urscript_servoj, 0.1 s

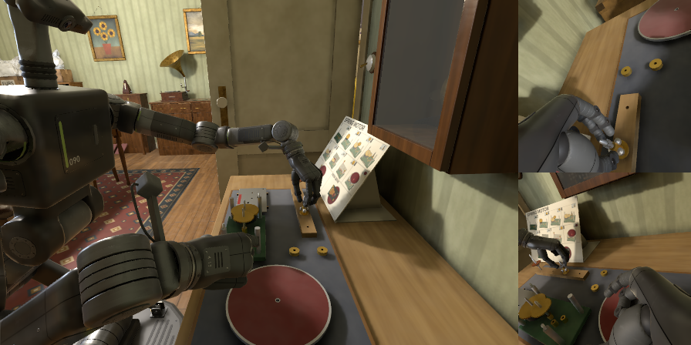R joints 26 31 11 102 81 -83 22, 496 -242 146, -11 81 -57, 99 14 0, 47, tips 15 4 124, 16 89 125, 6 44 74, -10 40 66, -22 39 60. L joints 75 15 -51 51 72 -66 -33, 680 84 71, 1 -2 -100, -58 82 -2, 19, tips 15 -30 124, 24 -64 125, 6 -64 125, -10 -40 66, -21 -39 59. Torso joints 202. Base. Camera 568 -627 431, -3 94 -35, 100 2 -3
servoj([0.4623, 0.5459, 0.1926, 1.7828, 1.4156, -1.4518, 0.3825]) # right
rq_move(131) # right
set_thumb([0.015, 0.004, 0.124]) # right
set_index([0.016, 0.089, 0.125]) # right
set_middle([0.006, 0.044, 0.074]) # right
set_ring([-0.010, 0.040, 0.066]) # right
set_little([-0.022, 0.039, 0.060]) # right
servoj([1.3095, 0.2644, -0.8937, 0.8833, 1.2580, -1.1476, -0.5696]) # left
rq_move(205) # left
set_thumb([0.015, -0.030, 0.124]) # left
set_index([0.024, -0.064, 0.125]) # left
set_middle([0.006, -0.064, 0.125]) # left
set_ring([-0.010, -0.040, 0.066]) # left
set_little([-0.021, -0.039, 0.059]) # left
set_torso([0.202])
set_base([0.000, 0.000, 0.0000])

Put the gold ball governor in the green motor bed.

set_middle([0.006, 0.043, 0.075]) # right
set_ring([-0.010, 0.040, 0.067]) # right
set_little([-0.021, 0.039, 0.059]) # right
servoj([1.3029, 0.2643, -0.8932, 0.8808, 1.2563, -1.1408, -0.5751]) # left
rq_move(204) # left
set_thumb([0.014, -0.030, 0.124]) # left
set_middle([0.006, -0.063, 0.125]) # left
set_little([-0.021, -0.039, 0.060]) # left
set_base([0.000, 0.000, 0.0003])
